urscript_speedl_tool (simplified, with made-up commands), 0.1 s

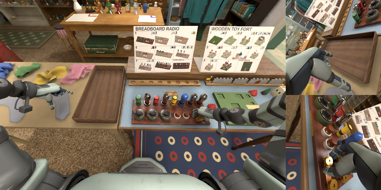R 323 586 263, 1 100 1, -65 0 76, 34, tips 12 16 105, 20 62 106, 5 62 105, -9 34 55. L -374 422 283, 0 100 0, -52 0 -86, 61, tips 12 11 103, 13 -89 104, 5 -36 62, -9 -34 55. Base. Camera 1398, 0 80 59, 100 0 0

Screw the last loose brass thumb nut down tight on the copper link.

right: speedl(in_tool([-0.006, 0.001, 0.000, 0.03, 0.05, -1.97]), a=5)
right: rq_move(149)
right: set_thumb([0.000, 0.000, 0.000])
right: set_index([0.000, 0.000, 0.000])
right: set_middle([0.000, 0.000, 0.000])
right: set_ring([0.000, 0.000, 0.000])
left: speedl(in_tool([0.000, 0.000, 0.000, 0.00, 0.00, 0.00]), a=5)
left: rq_move(61)
left: set_thumb([0.000, 0.000, 0.000])
left: set_index([0.000, 0.000, 0.000])
left: set_middle([0.000, 0.000, 0.000])
left: set_ring([0.000, 0.000, 0.000])
set_base([0.000, 0.000, 0.00])
